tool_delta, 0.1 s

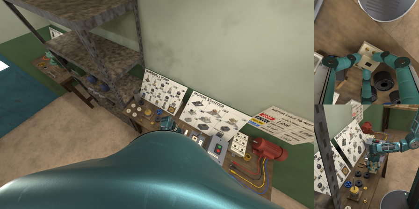R 129 880 238, 0 100 0, -92 0 40, 29, tips 0 -22 152, 20 12 152, -20 12 152. Base. Camera 912, 0 85 52, 100 0 0

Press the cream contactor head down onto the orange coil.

R500500497500500500484t500514493i481489490m519489490 B500500500
